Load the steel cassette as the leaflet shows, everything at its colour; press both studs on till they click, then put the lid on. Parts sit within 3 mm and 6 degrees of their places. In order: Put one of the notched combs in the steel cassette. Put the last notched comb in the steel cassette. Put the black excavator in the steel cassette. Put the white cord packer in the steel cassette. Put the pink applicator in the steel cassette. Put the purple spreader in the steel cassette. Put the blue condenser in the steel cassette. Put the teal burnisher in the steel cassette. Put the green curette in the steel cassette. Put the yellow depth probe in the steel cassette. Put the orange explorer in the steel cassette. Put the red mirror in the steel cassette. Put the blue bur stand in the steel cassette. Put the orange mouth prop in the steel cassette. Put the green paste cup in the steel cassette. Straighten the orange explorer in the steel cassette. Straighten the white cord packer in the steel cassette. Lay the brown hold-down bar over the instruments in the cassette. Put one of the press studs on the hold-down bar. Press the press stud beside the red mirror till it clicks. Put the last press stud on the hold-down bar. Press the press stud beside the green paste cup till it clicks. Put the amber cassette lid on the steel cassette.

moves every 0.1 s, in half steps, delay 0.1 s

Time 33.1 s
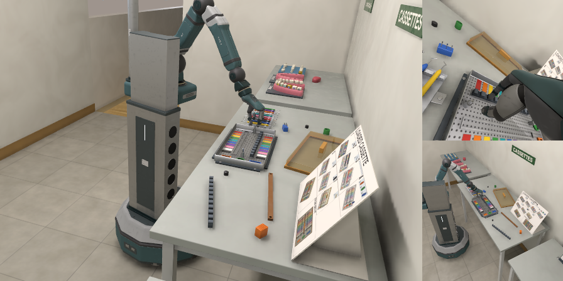C524 R561648633500600500579500439011t515529624i515565626m507544574e493526681

R501500501 B443499521
B440499523
B436499524
B434498525
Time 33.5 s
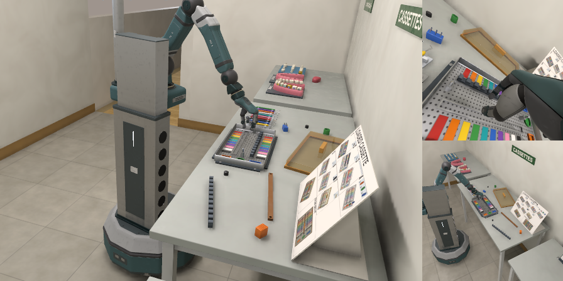C524 R552648620500600500583500444011t515529624i515565626m507544574e481526664

B431498526
B429498526
B427498527
B426498528
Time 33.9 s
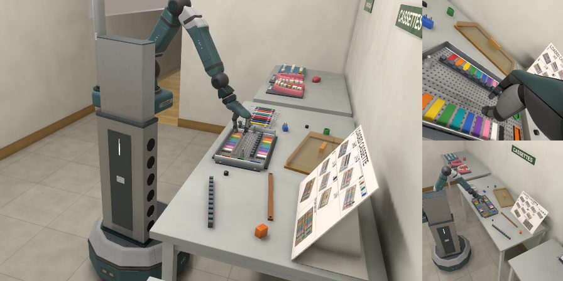C524 R542648604500600500587500450011t515529624i515565626m507544574e468526642

B424498528
B423498529
B422498530
B422498529
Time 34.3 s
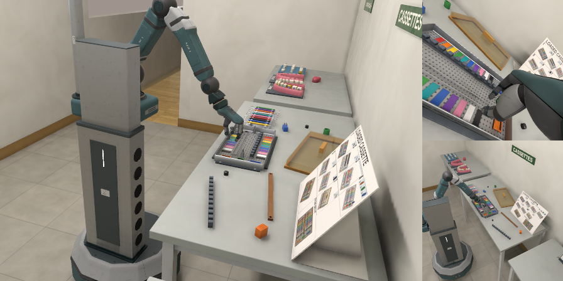C524 R532648585500600500591500458011t515529624i515565626m507544574e455526617

B421498529
B421497530
B422497530
B423498528
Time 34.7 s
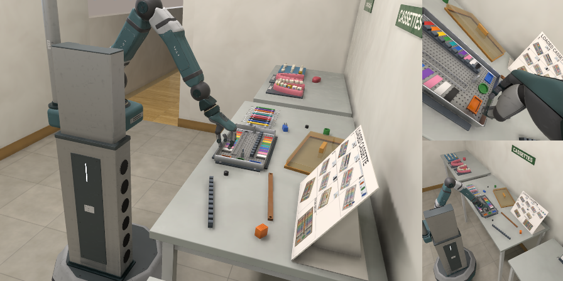C524 R524648565500600500594500466011t515529624i515565626m507544574e444526590

B424498526
B425498528
B427498528
B428498527
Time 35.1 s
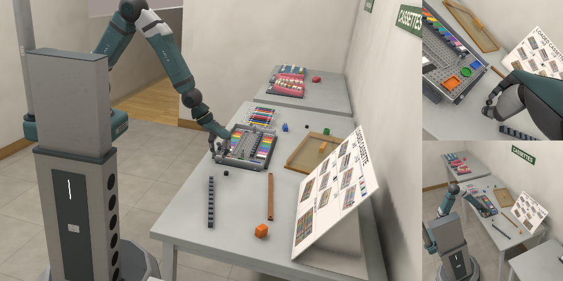C524 R517648545500600500597500474011t515529624i515565626m507544574e436526563

B431498526
B434498525
B436498523
B439498522
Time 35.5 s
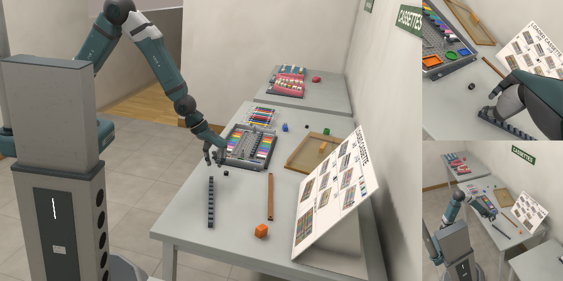C524 R513648526500600500598500482011t515529624i515565626m507544574e430526537

B443498520
B446499519
B450499517
R501500499 B453499517
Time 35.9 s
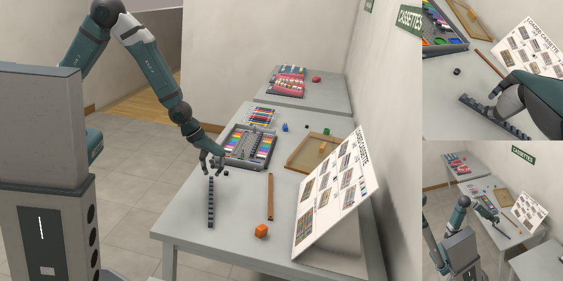C524 R510648510500600500599500488011t515529624i515565626m507544574e427526516

B458499517
B462499514
B466499512
B471499510
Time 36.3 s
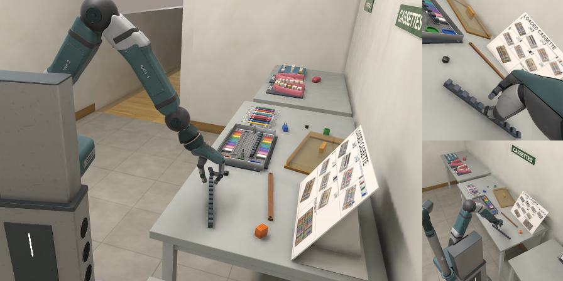C524 R509648498500600500600500493011t515529624i515565626m507544574e426526500

B476499508
B481499506
B485499504
B490499503
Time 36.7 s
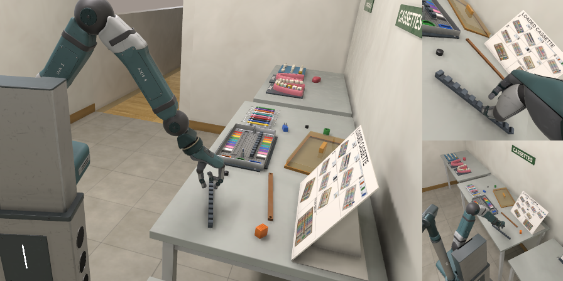C524 R509648490500600500600500496011t515529624i515565626m507544574e426526490

B495499502
hold
hold
hold
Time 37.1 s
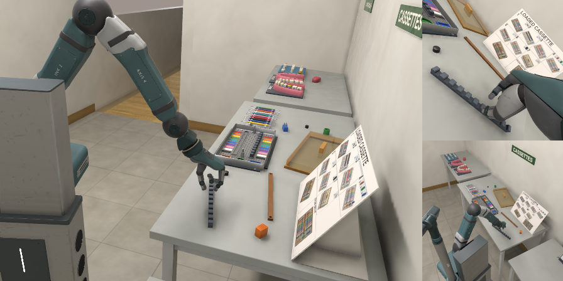C524 R509648488500600500600500496011t515529624i515565626m507544574e426526488

hold
hold
hold
hold
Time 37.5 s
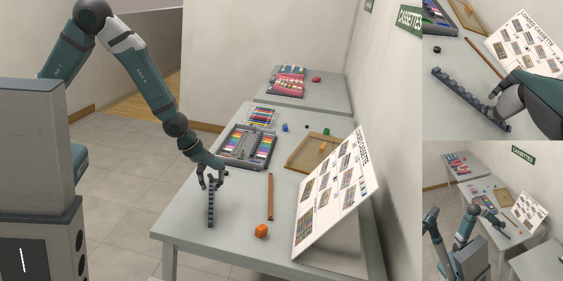C524 R509648488500600500600500496011t515529624i515565626m507544574e426526488

R501502501 B500500500
R507510510500498500500
R511522520500496500500
R510538518
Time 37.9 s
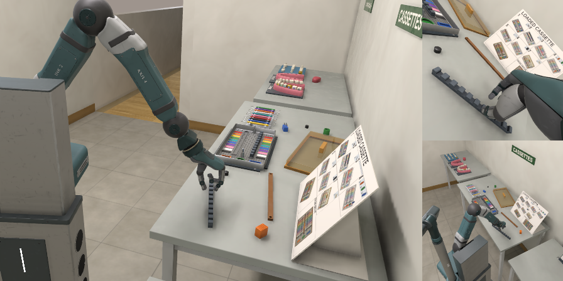C524 R509649489500600500600500497011t515529624i515565626m507544574e426527488

R506548511
R504544504
R501532501500500500500
R499516501
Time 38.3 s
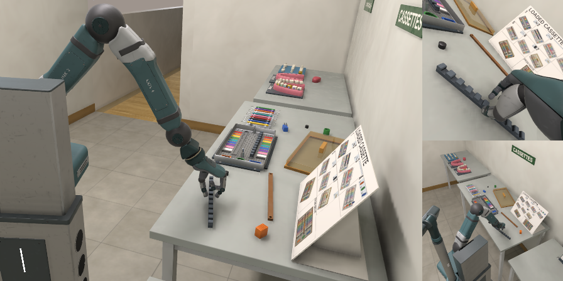C524 R511657492500600500600500498011t515529624i515565626m507544574e434531489

hold
hold
Rt500505500i500494500
hold
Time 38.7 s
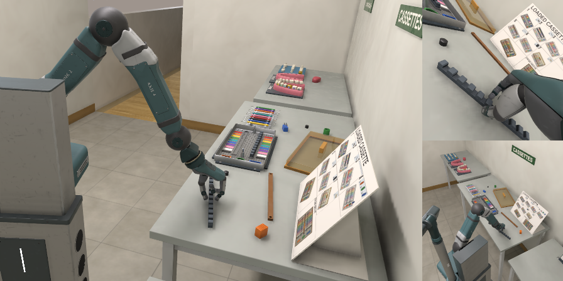C524 R511659492500600500600500498010t515529624i515565626m507544574e435532489

Rt500505500i500493500
Rt500505500i501493500
Rt500501499i500497499
Rt500504499i501495498m500500498
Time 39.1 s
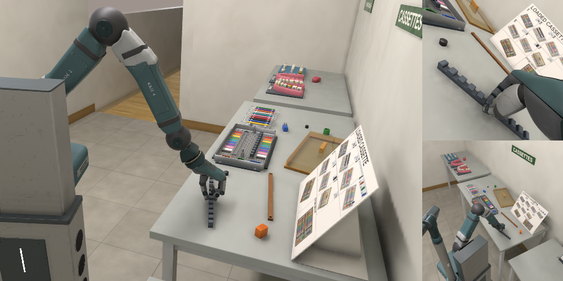C524 R511659492500600501600500498004t515533625i516559627m507544574e435532489

Rm500500497
Rt501508499i501494499
Ri501494499m500500497
hold
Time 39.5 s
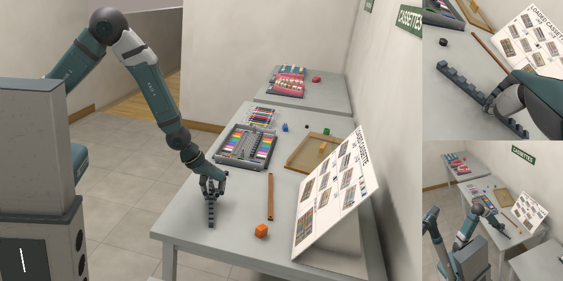C524 R511659492500600501600500498003t515533625i516558626m507544571e435532489

hold
R500486500
R499472501t500506498i501493498m500500498
R493456513500498497500
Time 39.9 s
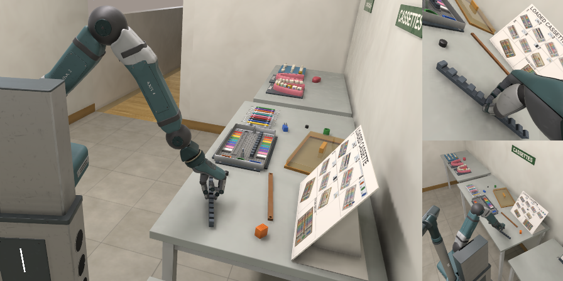C524 R511657492500600500600500498003t515534625i516559626m507544570e434532489

R482450530500494492500
R468460555500488489500
R454478575501482487500
R449490585501478487500
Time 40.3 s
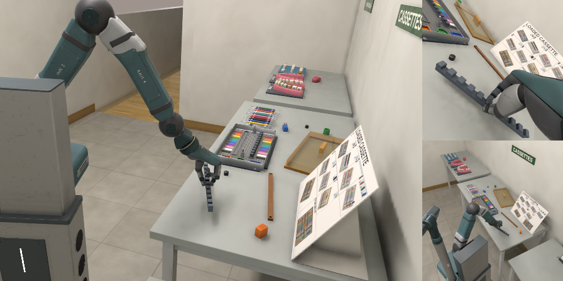C524 R507649500506600501600494504003t515534625i516558626m507544568e426526491

R449494588501478487500
R454494581503480489500
R458496571503482489500
R469496554503486492500
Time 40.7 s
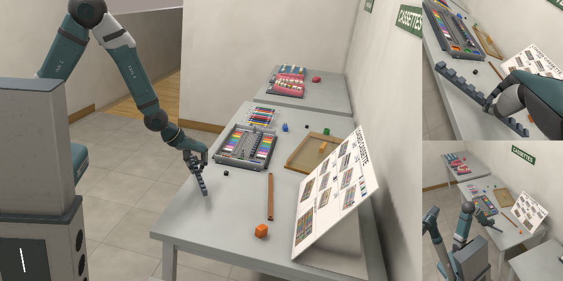C524 R497647516515599503597485519003t515533625i516558626m507544568e420523496

R479498538503490494500
R489500523
R496500510
hold
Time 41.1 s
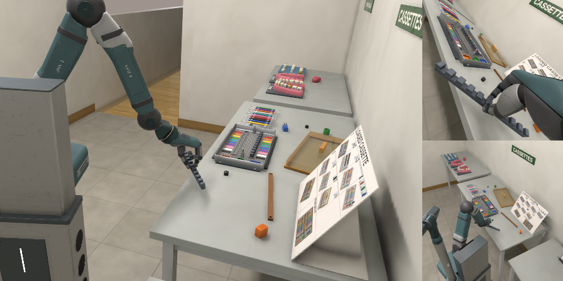C524 R494647523518598505595481525003t515533625i516558626m507544568e418523499

hold
hold
Rt502506498 B503500498
B510500496
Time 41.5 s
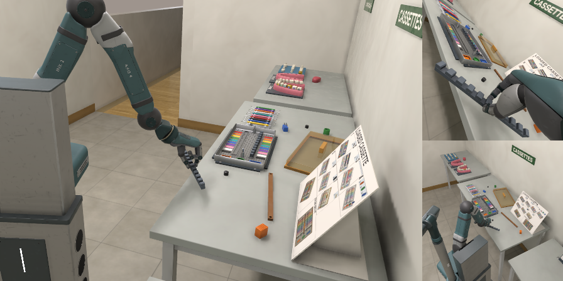C524 R494647523518598506595481525003t515533625i516558626m507544568e418523499

B517500493
B524500491
B531500488
B538500485
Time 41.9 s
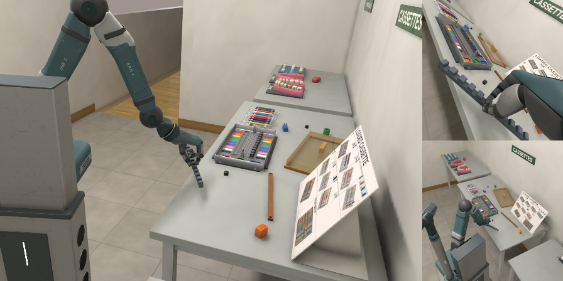C524 R495647528518598505596481522003t516533624i516558626m507544568e419523504

R500500503 B544500482
B550499479
B555499476
R500500500 B560499474
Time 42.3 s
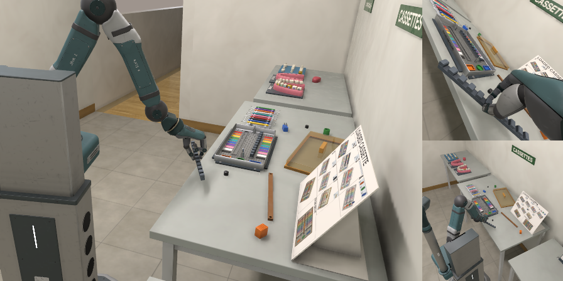C524 R498647540518598504597481516003t516533624i516558626m507544568e421523520

B564499472
B568498469
B571498467
B573498467
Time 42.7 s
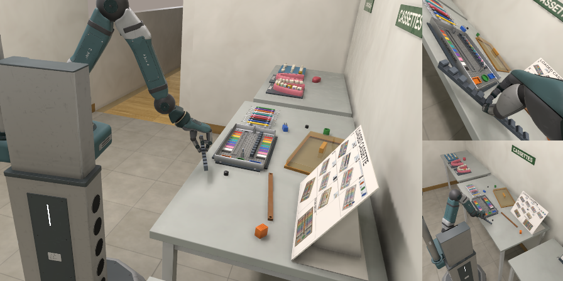C524 R504647558519598502598481508003t516533624i516558626m507544568e425523543

B574498467
B575498466
B576497466
B575497466
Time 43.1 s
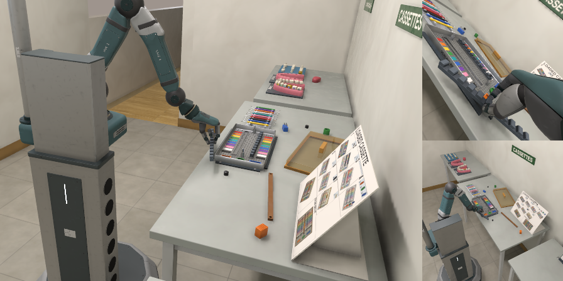C524 R513647577519598501598481499003t516533624i516558626m507544568e432523570

B574498468
B572498470
B570498469
B567498470
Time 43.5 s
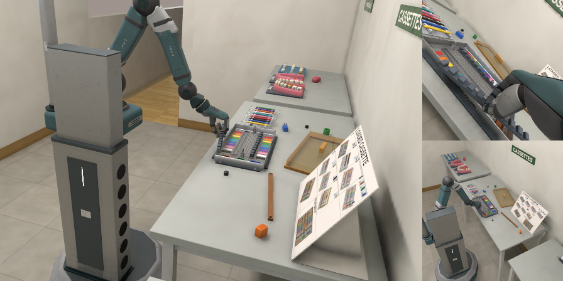C524 R523647595519598499598481489003t516533624i516558626m507544568e443523596

B563498473
Rt500506499 B558498474
B553498476
B548499480
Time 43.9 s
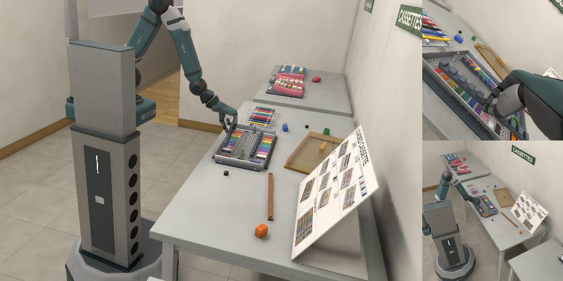C524 R533647609519598497596481481003t516533625i516558626m507544568e453523617

B542499483
B535499485
B529499487
B522499491
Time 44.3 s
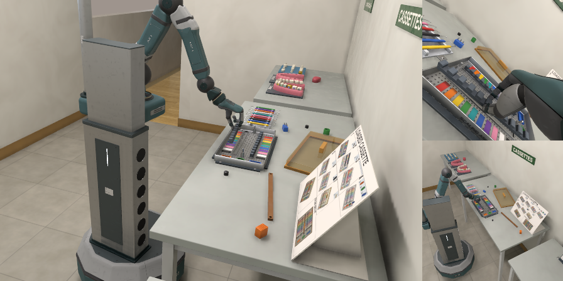C524 R540647617518598496595481476003t516533625i516558626m507544568e461523631

B515500494
B508500497
hold
hold
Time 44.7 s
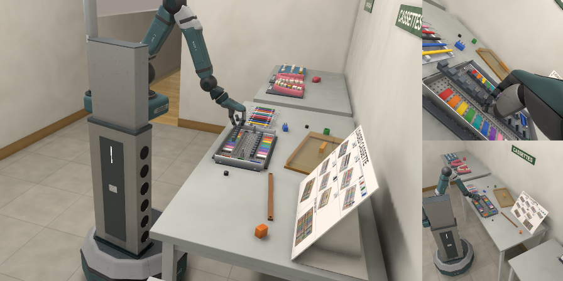C524 R543647621518598496595481475003t516533625i516558626m507544568e465523636

R500500497 B500500500
R503504489500502500500
R507508479499504499500
R511512466497504500500
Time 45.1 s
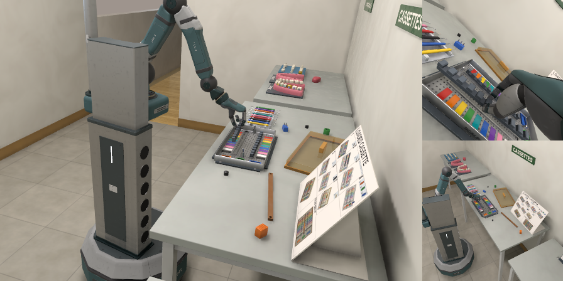C524 R543648620518598496595481474003t516533625i516558626m507544568e465523636

R514512458497506500500
R513512462497506500500
R508510472
R503518483499502499500
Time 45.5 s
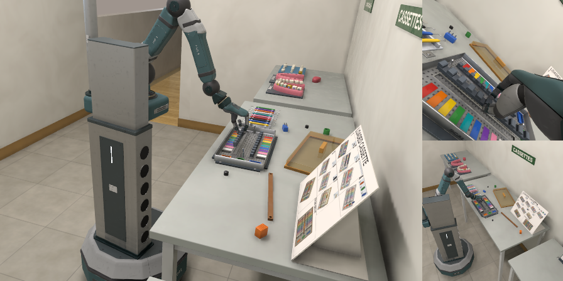C524 R545650612518598493594480471003t516533625i516558626m507544568e469526633

R501526493
R500528497
R500524500
R499516504
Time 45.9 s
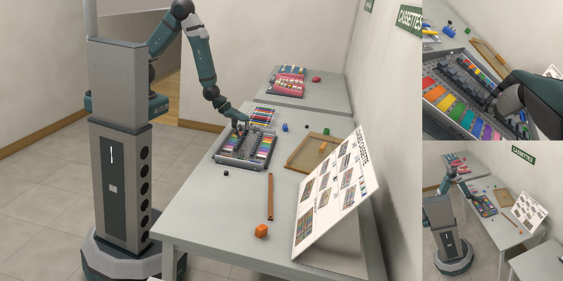C524 R546655611519598492593480471003t516533625i516558626m507544568e474529631

R500508506500498500500
R497502506
hold
R496500501
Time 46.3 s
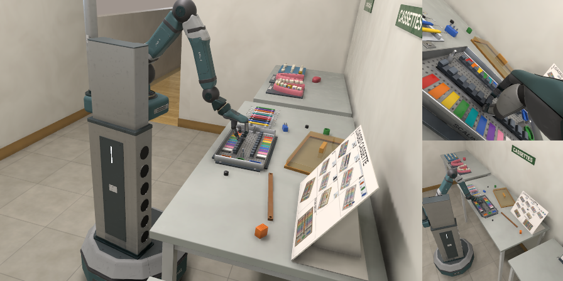C524 R546657611519598493594480471003t515533625i516558626m507544568e476530630

R494502500500500503500
R499502499503500511500
R506502497506500520500
R508502497507500524500
